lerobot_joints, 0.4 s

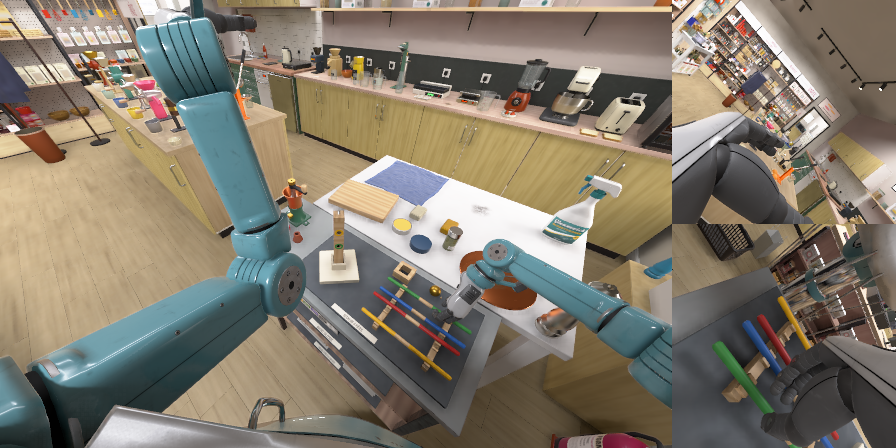R joints 50 41 -67 67 99 -79 -138, 429 -252 60, 27 19 -94, -82 56 -12, 20, tips 15 29 124, 24 64 125, 6 64 125. L joints 56 -20 5 116 -43 -71 86, 569 268 656, 99 -15 5, -15 -99 0, 96, tips 15 12 123, 21 -106 124, 4 -106 125. Torso joints 510. Base. Camera 101 10 672, 72 9 -69, 13 -99 0
{"right_j1.pos": 49.8, "right_j2.pos": 40.6, "right_j3.pos": -67.3, "right_j4.pos": 66.7, "right_j5.pos": 98.7, "right_j6.pos": -78.9, "right_j7.pos": -137.6, "right_grip.pos": 21, "right_thumb_x.pos": 15.3, "right_thumb_y.pos": 29.3, "right_thumb_z.pos": 124.3, "right_index_x.pos": 23.6, "right_index_y.pos": 64.0, "right_index_z.pos": 125.4, "right_middle_x.pos": 6.2, "right_middle_y.pos": 64.2, "right_middle_z.pos": 125.2, "left_j1.pos": 55.9, "left_j2.pos": -20.4, "left_j3.pos": 5.2, "left_j4.pos": 115.6, "left_j5.pos": -42.6, "left_j6.pos": -70.6, "left_j7.pos": 85.8, "left_grip.pos": 100, "left_thumb_x.pos": 15.1, "left_thumb_y.pos": 12.0, "left_thumb_z.pos": 123.1, "left_index_x.pos": 21.2, "left_index_y.pos": -105.6, "left_index_z.pos": 124.3, "left_middle_x.pos": 4.1, "left_middle_y.pos": -106.2, "left_middle_z.pos": 125.3, "t1.pos": 510.1, "forward.pos": 0.0, "left.pos": 0.0, "turn_left.pos": 0.0}

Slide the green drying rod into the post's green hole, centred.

{"right_j1.pos": 48.8, "right_j2.pos": 38.5, "right_j3.pos": -67.3, "right_j4.pos": 62.7, "right_j5.pos": 98.2, "right_j6.pos": -77.7, "right_j7.pos": -139.6, "right_grip.pos": 10, "right_thumb_x.pos": 15.3, "right_thumb_y.pos": 34.3, "right_thumb_z.pos": 124.3, "right_index_x.pos": 23.6, "right_index_y.pos": 59.1, "right_index_z.pos": 125.4, "right_middle_x.pos": 6.2, "right_middle_y.pos": 59.2, "right_middle_z.pos": 125.2, "left_j1.pos": 55.9, "left_j2.pos": -20.4, "left_j3.pos": 5.2, "left_j4.pos": 115.6, "left_j5.pos": -42.6, "left_j6.pos": -70.5, "left_j7.pos": 85.8, "left_grip.pos": 100, "left_thumb_x.pos": 15.1, "left_thumb_y.pos": 11.9, "left_thumb_z.pos": 123.1, "left_index_x.pos": 21.2, "left_index_y.pos": -105.6, "left_index_z.pos": 124.3, "left_middle_x.pos": 4.1, "left_middle_y.pos": -106.1, "left_middle_z.pos": 125.3, "t1.pos": 510.1, "forward.pos": -0.1, "left.pos": 0.0, "turn_left.pos": 0.0}
